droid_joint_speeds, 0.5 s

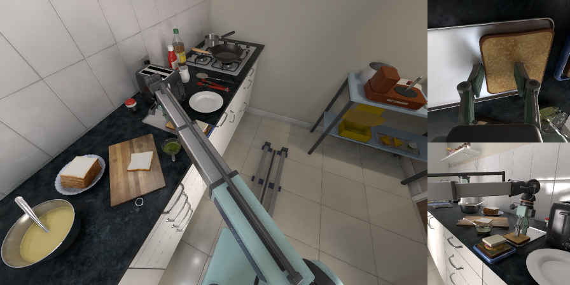R joints -56 95 217 217 -6 -104 57, 543 697 27, -1 -19 -98, -2 -98 19, 46. Torso joints 586. Base. Camera 24 201 669, 57 25 -78, 41 -91 0

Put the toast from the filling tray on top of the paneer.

[0.02, 0.00, -0.013, -0.013, -0.04, -0.05, -0.03, 0.53, 0.000, 0.000, 0.000, 0.000]
